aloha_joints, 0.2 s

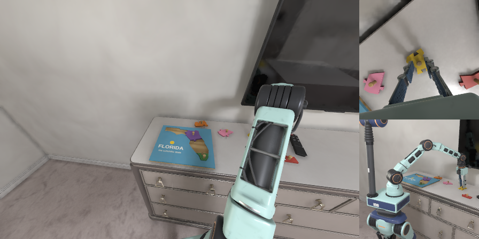R joints 37 44 -14 70 14 56 -17, 506 -461 40, 16 -12 -98, -59 -81 0, 36. Torso joints 347. Base. Camera 7 121 563, 81 -13 -57, -15 -99 0
[0.646, 0.770, -0.239, 1.219, 0.243, 0.979, -0.291, 0.26, 0.347, 0.000, 0.000, 0.000]

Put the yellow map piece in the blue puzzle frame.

[0.646, 0.770, -0.239, 1.219, 0.243, 0.979, -0.291, 0.00, 0.347, 0.000, 0.000, 0.000]
